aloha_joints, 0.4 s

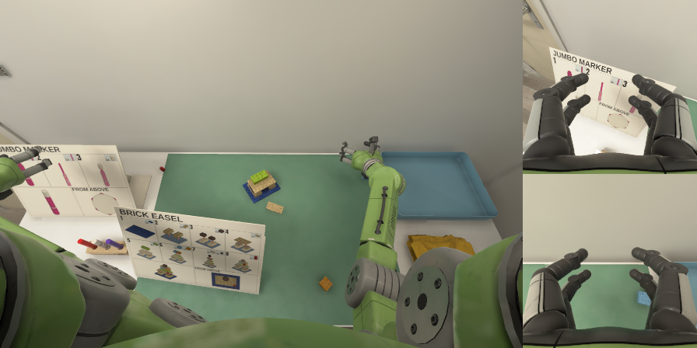R joints 25 -27 66 45 50 -40 51, 615 -345 164, 85 0 -53, 1 -100 2, 62, tips 19 -39 146, 18 39 146, -18 39 146, -18 -39 147. L joints 65 -27 88 49 62 -83 69, 436 621 356, 77 28 -57, 34 -94 0, 62, tips 18 39 147, 18 -39 147, -18 -39 147, -18 39 147. Torso joints 804. Base. Head 0 60. Camera 99 1 872, 50 0 -87, 0 -100 0
[1.141, -0.466, 1.533, 0.860, 1.088, -1.452, 1.197, 0.49, 0.018, 0.039, 0.147, 0.018, -0.039, 0.147, -0.018, -0.039, 0.147, -0.018, 0.039, 0.147, 0.432, -0.480, 1.146, 0.788, 0.865, -0.696, 0.896, 0.49, 0.019, -0.039, 0.146, 0.018, 0.039, 0.146, -0.018, 0.039, 0.146, -0.018, -0.039, 0.147, 0.804, 0.000, 0.000, 0.000, 0.001, 1.047]

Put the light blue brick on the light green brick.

[1.140, -0.466, 1.533, 0.860, 1.086, -1.451, 1.197, 0.49, 0.018, 0.040, 0.147, 0.018, -0.039, 0.147, -0.018, -0.039, 0.147, -0.018, 0.039, 0.147, 0.568, -0.363, 0.953, 0.769, 0.968, -0.521, 0.730, 0.49, 0.019, -0.039, 0.146, 0.018, 0.039, 0.146, -0.018, 0.039, 0.146, -0.018, -0.039, 0.147, 0.804, 0.000, 0.000, 0.000, 0.002, 1.047]
